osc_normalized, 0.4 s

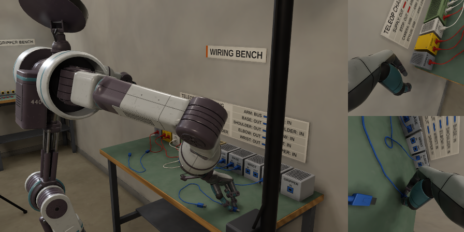R 524 -471 21, 7 -57 -82, 100 10 2, 2, tips 21 41 153, 24 71 155, 9 54 83. L 757 581 203, 21 32 -92, -83 56 0, 14, tips 21 -34 153, 23 -83 155, 9 -54 93. Base. Camera -370 -1276 739, 58 77 -27, 80 -60 -2

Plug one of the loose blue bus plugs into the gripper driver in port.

[-0.002, -0.001, 0.090, 0.000, 0.000, 0.000, 1.00, 0.000, 0.000, 0.000, 0.000, 0.000, 0.000, 0.000, 0.007, -0.016, 0.000, 0.000, 0.000, 0.000, 0.000, 0.000, 0.76, 0.000, 0.000, 0.000, 0.000, 0.000, 0.000, 0.000, 0.000, 0.000, 0.000, 0.000, 0.000]
